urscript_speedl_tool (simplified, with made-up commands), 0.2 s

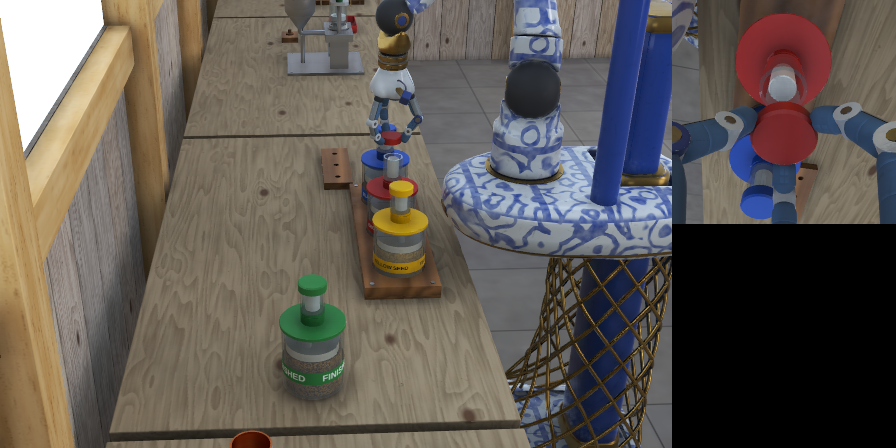R 115 728 1764, 0 100 2, -96 -1 28, 41, tips 0 -29 146, 25 14 145, -24 14 145. Base. Camera 1749, 0 47 88, 100 0 0

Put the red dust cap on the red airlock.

speedl(in_tool([0.003, -0.002, 0.003, 0.00, 0.00, 0.00]), a=5)
rq_move(208)
set_thumb([0.000, -0.005, 0.005])
set_index([0.006, 0.000, 0.001])
set_middle([0.000, 0.000, 0.000])
set_base([0.000, 0.000, 0.00])
